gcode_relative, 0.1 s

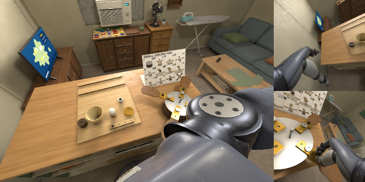R 117 -614 144, 0 0 -100, 49 -87 0, 6, tips 15 36 124, 24 57 125, 5 58 124, -10 43 56, -22 42 51. L 379 332 484, 0 0 -100, -100 0 0, 96, tips 15 12 123, 21 -106 124, 4 -106 125, -13 -107 122, -28 -104 102. Base. Head -40 50. Camera 109 -49 762, 49 -41 -77, -64 -77 0

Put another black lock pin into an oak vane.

T1 G91 G1 X0.5 Y-0.4 Z-1.2 A0.0 B0.0 C0.0 S0.0
T1 M100 (thumb) -1.2 0.4 0.5
T1 M100 (middle) 0.1 1.3 1.2
